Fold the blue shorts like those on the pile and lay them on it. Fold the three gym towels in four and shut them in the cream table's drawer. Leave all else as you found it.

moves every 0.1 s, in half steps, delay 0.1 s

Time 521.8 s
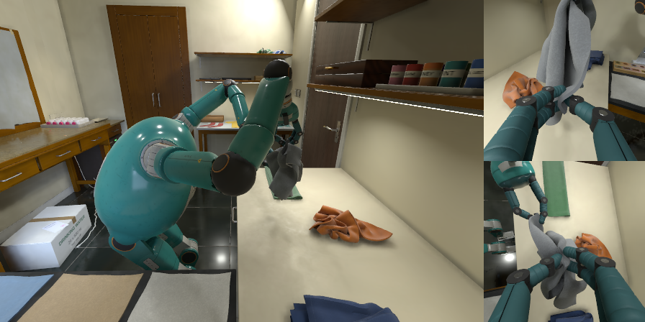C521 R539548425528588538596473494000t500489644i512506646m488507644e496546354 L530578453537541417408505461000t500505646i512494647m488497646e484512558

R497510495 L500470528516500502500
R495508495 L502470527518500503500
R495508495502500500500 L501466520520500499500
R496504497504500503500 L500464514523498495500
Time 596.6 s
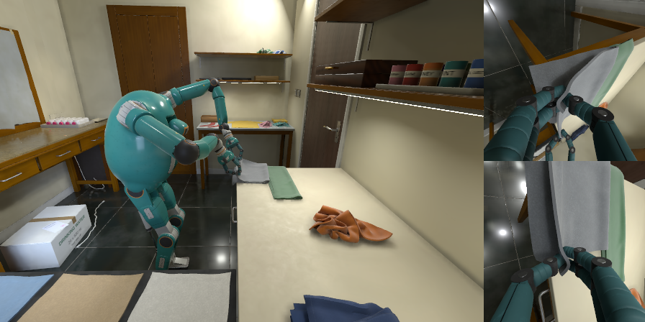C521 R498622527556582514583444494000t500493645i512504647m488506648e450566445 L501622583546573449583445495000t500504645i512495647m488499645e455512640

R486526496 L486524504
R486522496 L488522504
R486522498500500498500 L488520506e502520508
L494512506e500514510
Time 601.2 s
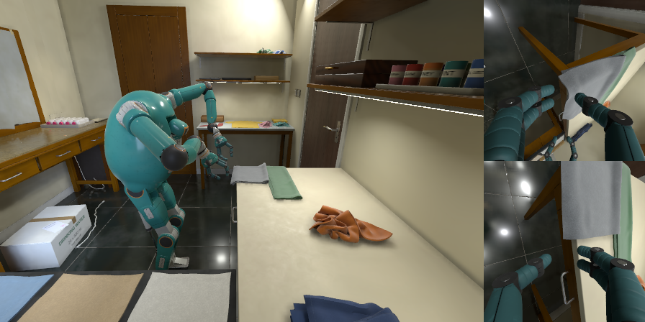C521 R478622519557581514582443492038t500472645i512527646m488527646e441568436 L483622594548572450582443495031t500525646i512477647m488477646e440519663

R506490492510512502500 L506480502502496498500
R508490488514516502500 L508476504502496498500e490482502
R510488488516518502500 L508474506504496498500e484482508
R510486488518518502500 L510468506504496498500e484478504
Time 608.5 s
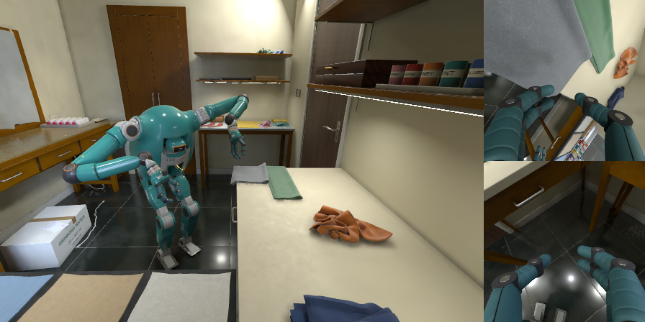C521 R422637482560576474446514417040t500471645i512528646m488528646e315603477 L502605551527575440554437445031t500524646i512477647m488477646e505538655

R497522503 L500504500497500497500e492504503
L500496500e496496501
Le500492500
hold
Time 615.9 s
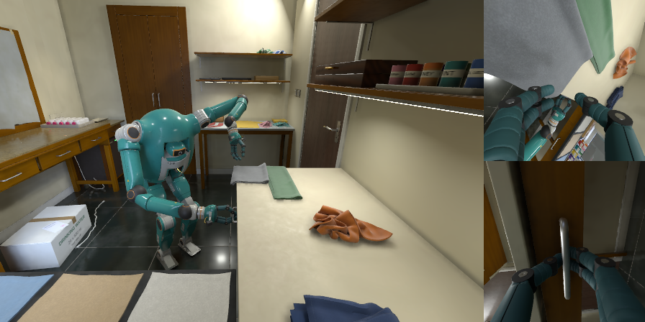C521 R495655475600507502493600500000t500494645i512507647m488510646e368643502 L502606551528574439553435446031t500524646i512477647m488477646e504539655

Ri500498500m500496500
Rm500496500
Rt500507497i500494497m500496498
Rt500516492i500487494m500490495
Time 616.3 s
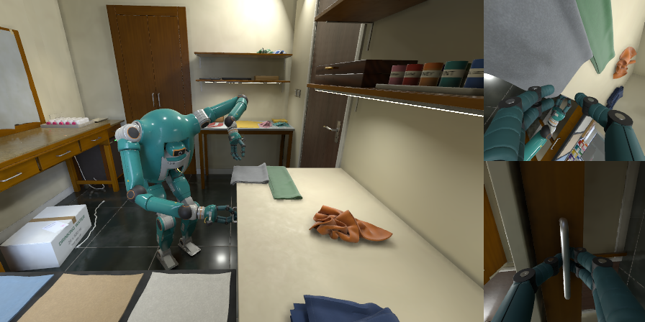C521 R495655475600507502493600500000t500494646i512505647m488506646e368643502 L502606551528574439553435446031t500524646i512477647m488477646e504539655

Rt500525484i500479488m500483490
Rt500526482i500478487m500481489
R497502500i500479488m500482490
R490502499t500523484
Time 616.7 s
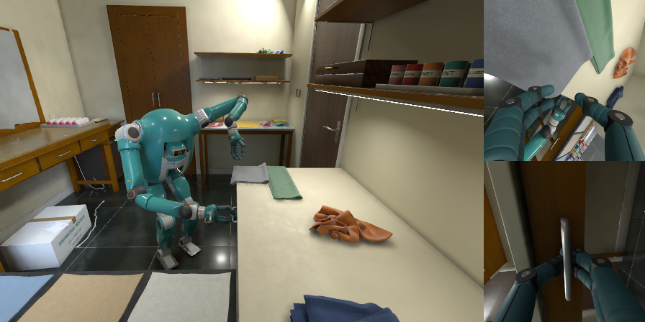C521 R496654475600507502493600500000t500499643i512502645m488503644e368643502 L502606551528574439553435446031t500524646i512477647m488477646e504539655

R483502500m500484491
R480502500
R479502499
R473502499
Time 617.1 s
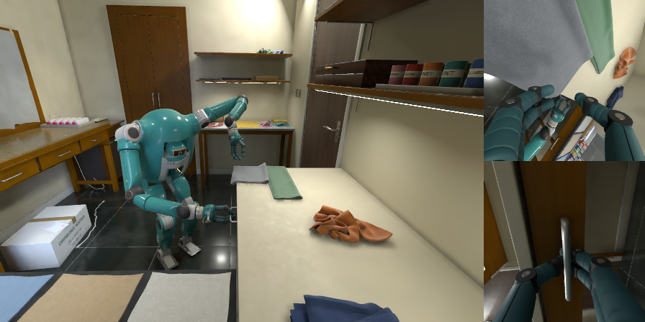C521 R493654475600507502493600500000t500499643i512501645m488503644e365643501 L502606551528574439553435446031t500524646i512477647m488477646e504539655

R466502500
R462502499
R460502500
R456502499
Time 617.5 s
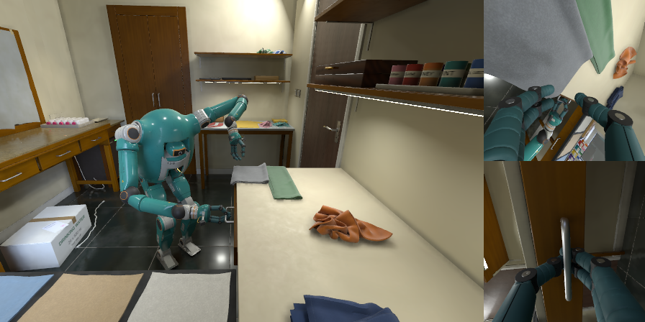C521 R486654474600507502493600500000t500499643i512501645m488503644e359644501 L502606551528574439553435446031t500524646i512477647m488477646e504539655

R453502499
R450502499
R449502500
R449502500
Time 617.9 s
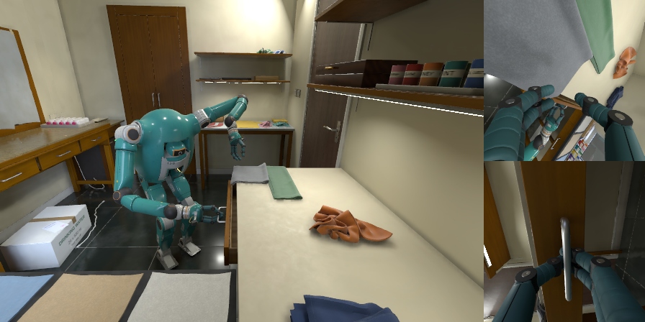C521 R478654474600507501493600500000t500499643i512501645m488503644e350645501 L502606551528574439553435446031t500524646i512477647m488477646e504539655

R450502499
R450502499
R450500499
R450500499
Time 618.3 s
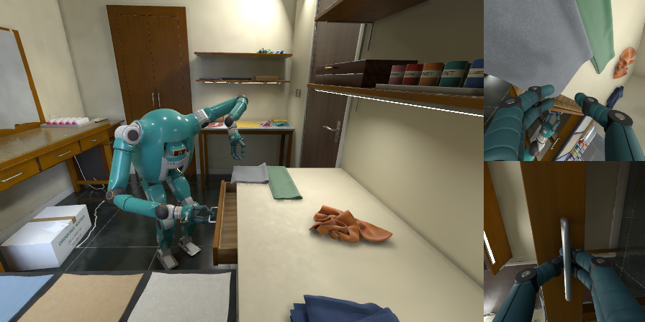C521 R467654474600507501493600500000t500499643i512501645m488503644e341645502 L502606551528574439553435446031t500524646i512477647m488477646e504539655

R450502499
R449500500
R451500502
R452500500
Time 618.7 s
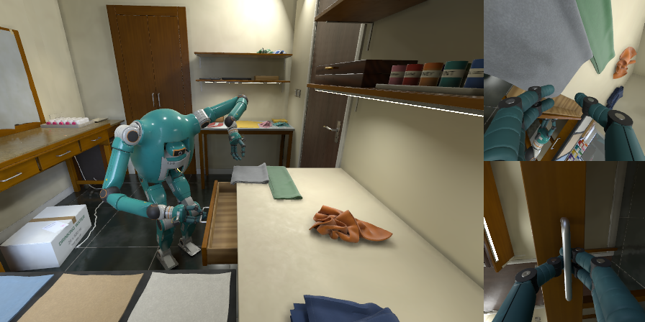C521 R457654474600507501493600500000t500499643i512501645m488503644e332645505 L502606551528574439553435446031t500524646i512477647m488477646e504539655

R453500499
R460500500
R469500500
R475500500
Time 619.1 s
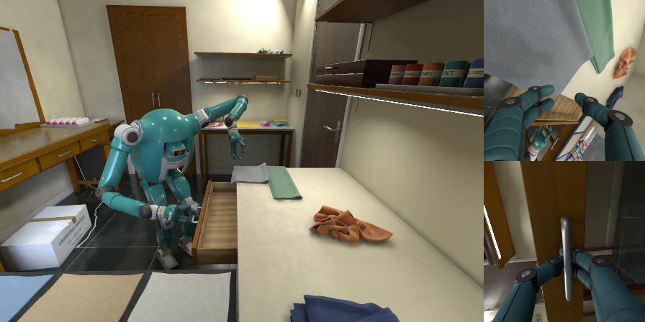C521 R448654474600507501493600500000t500500643i512501645m488503644e324644508 L502606551528574439553435446031t500524646i512477647m488477646e504539655

R476500502
R483500500
hold
hold
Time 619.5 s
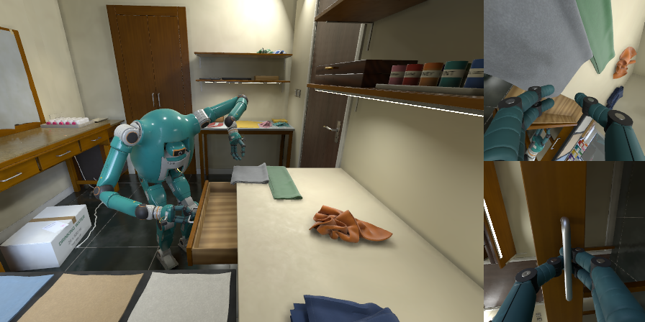C521 R445654474600507501493600500000t500500643i512501645m488503644e321644510 L502606551528574439553435446031t500524646i512477647m488477646e504539655

hold
R489500500
R480500500
R475500500
R473500499
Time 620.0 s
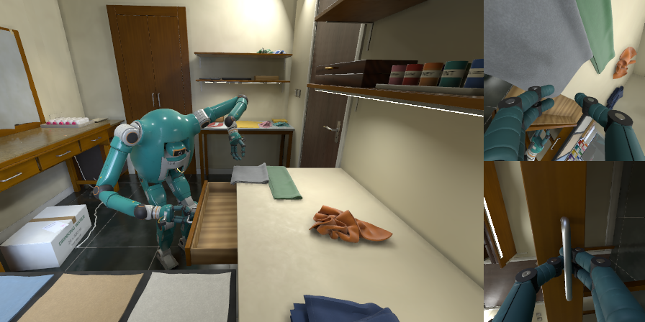C521 R443654474600507501493600500000t500500643i512501645m488503644e319643511 L502606551528574439553435446031t500524646i512477647m488477646e504539655

R475500500 L500500500
R475500500
R475500500
R475500500
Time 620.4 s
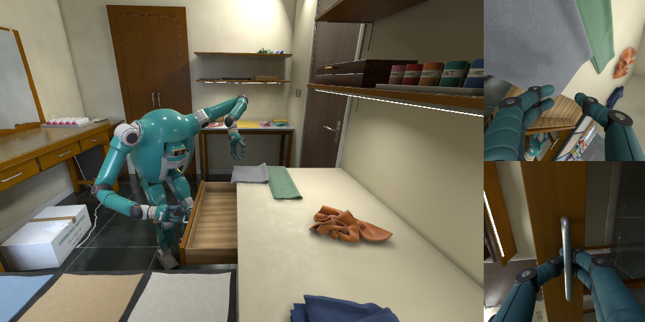C521 R438654474600507501493600500000t500500643i512501645m488503644e316643513 L502606551528574439553435446031t500524646i512477647m488477646e504539655

R475500500
R475500500
R475500500
R473500499
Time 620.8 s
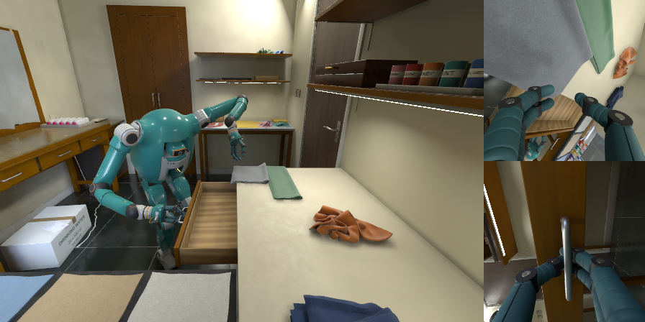C521 R433654474600507501493600500000t500500643i512501645m488503644e313642515 L502606551528574439553435446031t500524646i512477647m488477646e504539655

R475500500
R475500500
R475500500
R475500500
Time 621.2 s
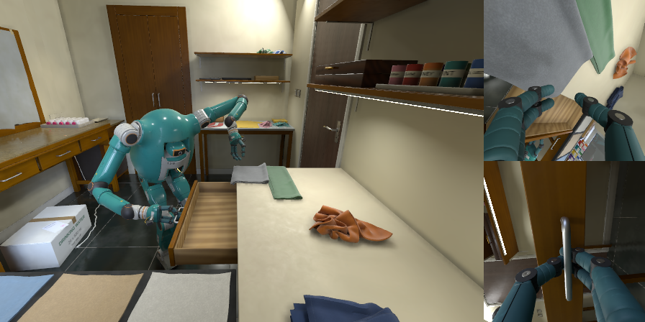C521 R428654474600507501493600500000t500500643i512501645m488503644e309641517 L502606551528574439553435446031t500524646i512477647m488477646e504539655

R483500500
hold
hold
R489500500
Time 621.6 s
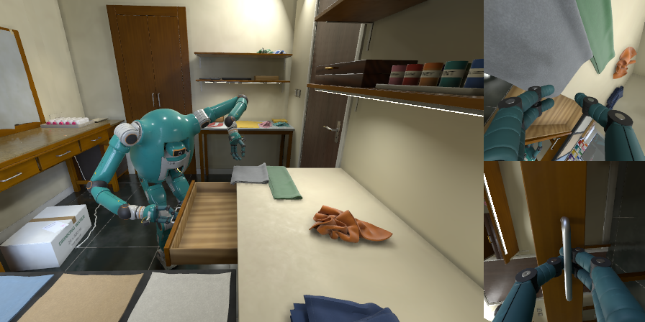C521 R425654474600507501493600499000t500500643i512501645m488503644e307641519 L502606551528574439553435446031t500524646i512477647m488477646e504539655

R480500500
R477500500
R477500500
R477500500
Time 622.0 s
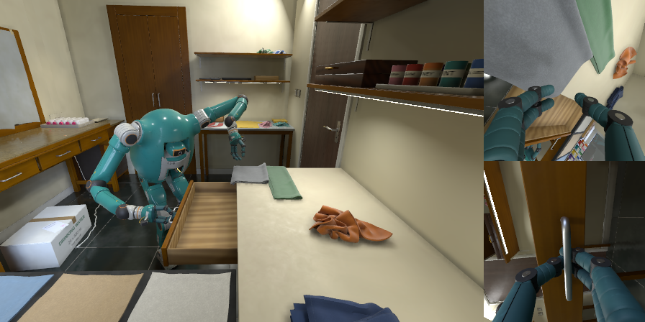C521 R422655474600507501493600500000t500500643i512501645m488503644e306640520 L502606551528574439553435446031t500524646i512477647m488477646e504539655

R477498500
R477498500
R480500500t500522485
R486500500
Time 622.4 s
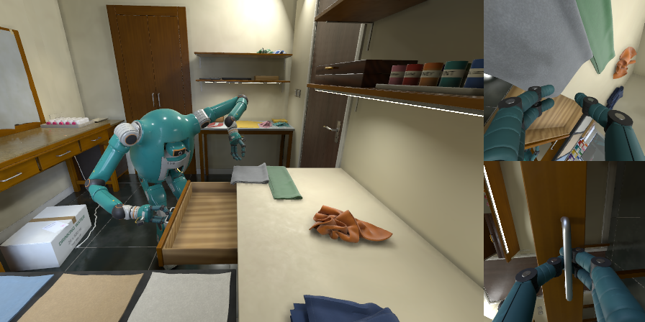C521 R418654473600508501492600500000t500500643i512501645m488503644e303639522 L502606551528574439553435446031t500524646i512477647m488477646e504539655

hold
hold
hold
R489500500
R480500500
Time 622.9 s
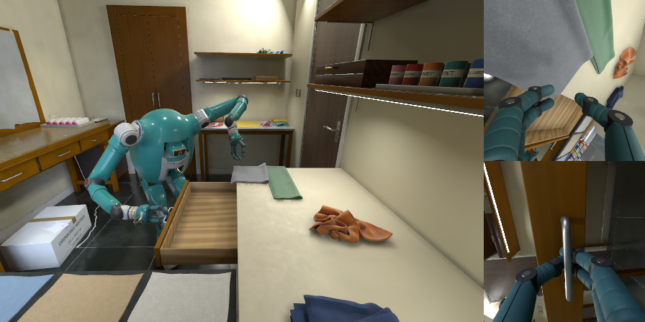C521 R416655473600507501493600500000t500500643i512501645m488503644e302639523 L502606551528574439553435446031t500524646i512477647m488477646e504539655

R477498500
R477498500
R477500500
R477500500
